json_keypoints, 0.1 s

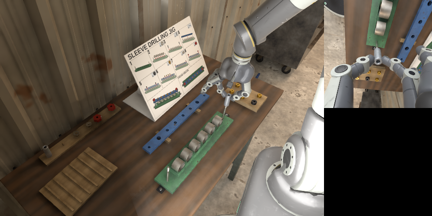R 319 -349 152, 4 -9 -100, 100 -3 4, 13, tips 0 -19 175, 30 94 176, 0 17 177, -30 95 176. Base. Camera 217 410 816, 32 -62 -72, -88 -47 2
{"arm": {"points": [313.6, -338.9, 271.6, 302.3, -348.9, 151.4, 334.9, -350.0, 152.8], "thumb": [0.0, -19.0, 175.2], "index": [30.3, 93.9, 176.4], "middle": [0.0, 17.0, 177.3], "ring": [-30.3, 95.3, 176.0]}, "base": [0.0, 0.0, 0.000]}

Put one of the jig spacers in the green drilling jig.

{"arm": {"points": [313.6, -338.9, 250.8, 308.7, -349.1, 130.9, 328.7, -349.7, 131.8], "thumb": [0.0, -7.1, 170.3], "index": [30.3, 94.0, 176.3], "middle": [0.0, -1.6, 169.2], "ring": [-30.3, 95.6, 175.8]}, "base": [0.0, 0.0, 0.001]}
